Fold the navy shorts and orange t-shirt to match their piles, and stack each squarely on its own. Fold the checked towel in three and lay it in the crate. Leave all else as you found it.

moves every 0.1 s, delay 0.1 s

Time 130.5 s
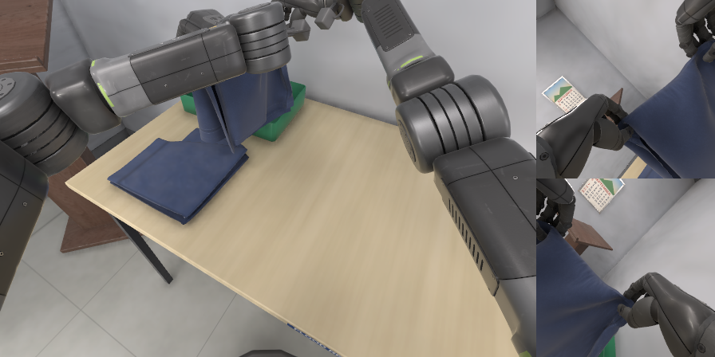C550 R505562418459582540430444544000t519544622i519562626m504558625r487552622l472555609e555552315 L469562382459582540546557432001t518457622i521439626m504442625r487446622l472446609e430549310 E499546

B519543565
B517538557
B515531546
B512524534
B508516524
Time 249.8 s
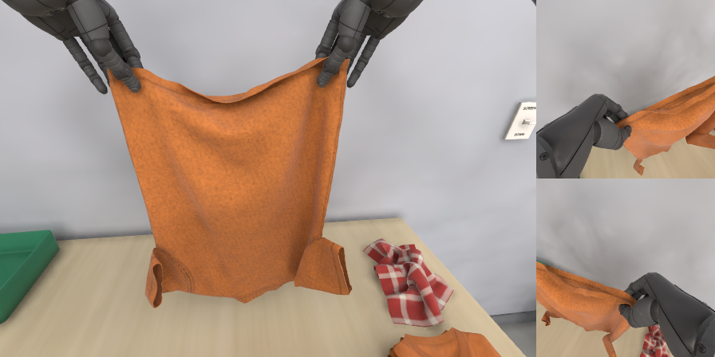C530 R520515349462593495490501599000t517546622i522560626m504556624r487553621l473554609e593524300 L456516341537593505512500401000t515453621i520440626m504444624r488447621l472446609e395521273 E494526

hold
hold
hold
hold
hold
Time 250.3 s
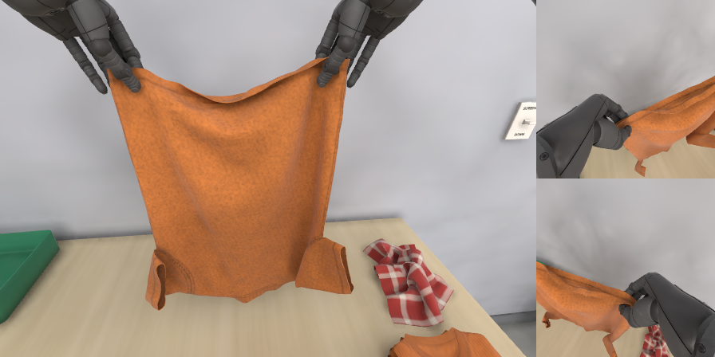C530 R520515349462593495490501599000t517546622i522560626m504556624r487553621l473554609e593524300 L456516341537593505512500401000t515453621i520440626m504444624r488447621l472446609e395521273 E494526

hold
hold
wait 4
B498498505
B495493514
B491488525
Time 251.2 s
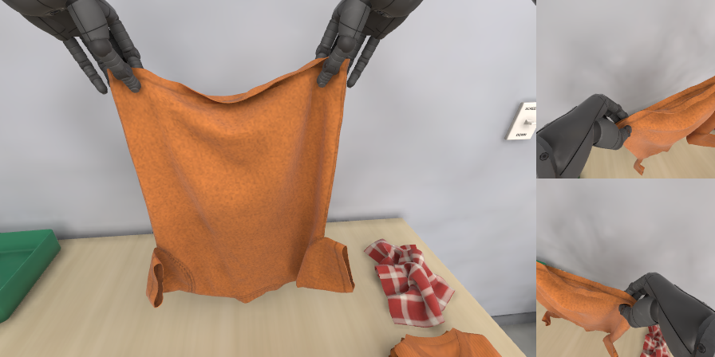C530 R520515349462593495490501599000t517546622i522560626m504556624r488553621l473554609e593524299 L456516341537593505512500401000t515453621i520440626m504444624r488447621l472446609e395521274 E494526

B487483535
B484477546
B481473554
B478469562
B476466569
